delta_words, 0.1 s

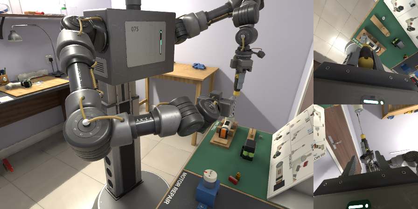R 247 257 665, 55 6 83, -84 0 55, 54. L 371 257 832, 1 100 0, -5 0 -100, 32. Base. Camera 1291, 0 39 92, 100 -1 0

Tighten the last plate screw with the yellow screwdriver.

R right 1 L left 1 down 3 away 1 cw 33 tipleft 1 close 10 B500500500
